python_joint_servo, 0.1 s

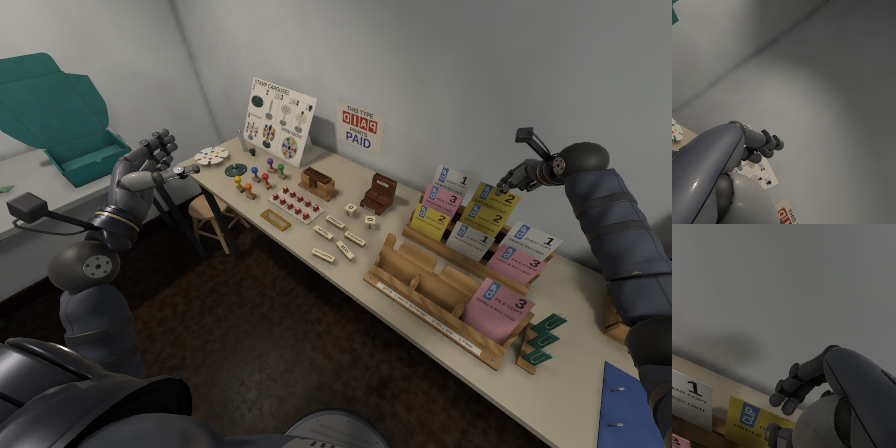R joints 60 28 -37 66 36 -66 48, 758 -262 248, 17 32 -93, 92 -40 3, 14, tips 15 32 125, 23 61 126, 6 61 125, -10 40 66, -21 39 59. L joints -10 13 47 139 58 -41 68, 431 404 438, 83 -53 16, -51 -85 -13, 96, tips 15 12 123, 21 -106 124, 4 -106 125, -13 -107 122, -28 -104 102. Torso joints 771. Camera 126 22 682, 65 19 -74, 28 -96 0
right.servo_j([1.047, 0.496, -0.651, 1.144, 0.636, -1.160, 0.844])
right.gripper.move(0.014)
right.move_thumb(0.015, 0.032, 0.125)
right.move_index(0.023, 0.061, 0.126)
right.move_middle(0.006, 0.061, 0.125)
right.move_ring(-0.010, 0.040, 0.066)
right.move_little(-0.021, 0.039, 0.059)
left.servo_j([-0.175, 0.227, 0.820, 2.431, 1.011, -0.715, 1.195])
left.gripper.move(0.096)
left.move_thumb(0.015, 0.012, 0.123)
left.move_index(0.021, -0.106, 0.124)
left.move_middle(0.004, -0.106, 0.125)
left.move_ring(-0.013, -0.107, 0.122)
left.move_little(-0.028, -0.104, 0.102)
torso.move(0.771)

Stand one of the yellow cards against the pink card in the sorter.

right.servo_j([1.028, 0.494, -0.650, 1.140, 0.627, -1.137, 0.848])
left.servo_j([-0.176, 0.228, 0.821, 2.431, 1.012, -0.714, 1.193])
